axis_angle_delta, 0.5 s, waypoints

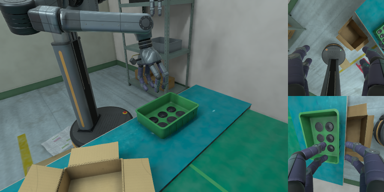R 530 -487 127, 18 -17 -97, -69 68 -25, 54, tips 22 -37 176, 22 36 176, -22 36 176, -22 -36 176. L 534 -44 410, 0 0 -100, 0 -100 0, 151, tips 22 88 176, 22 -88 176, -22 -88 176, -22 88 176. Camera 563 -1158 467, -11 86 -50, 99 9 -6

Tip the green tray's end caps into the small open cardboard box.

right position: -0.5 -1.1 -1.6; rotation: -0.64 -0.30 -0.71 1.0; gripper: 5.4; thumb: 0.0 0.0 0.0; index: 0.0 0.0 0.0; middle: 0.0 0.0 0.0; ring: 0.0 0.0 0.0
left position: 0.0 0.0 0.0; rotation: 0.28 -0.95 0.15 0.1
